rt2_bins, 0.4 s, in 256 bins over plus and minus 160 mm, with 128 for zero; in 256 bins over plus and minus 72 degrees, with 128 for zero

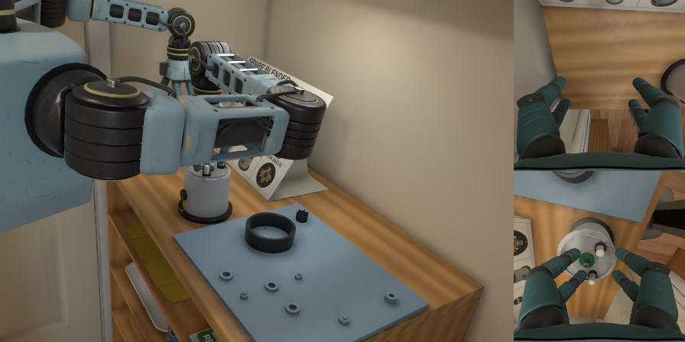R 446 -14 142, -1 0 -100, -100 8 1, 47, tips 19 -33 131, 19 30 131, -19 27 131, -19 -27 131. L 584 234 160, 0 0 -100, -31 -95 1, 91, tips 18 53 131, 19 -54 131, -19 -53 131, -19 53 131. Base. Camera -208 -672 577, 71 55 -44, 65 -75 10

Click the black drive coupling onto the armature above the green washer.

0 161 90 129 128 128 140 115 128 128 128 128 128 128 128 128 128 128 128 128 128 128 128 128 128 128 47 128 128 128 128 128 128 128 128 128 128 128 128 128 128 128
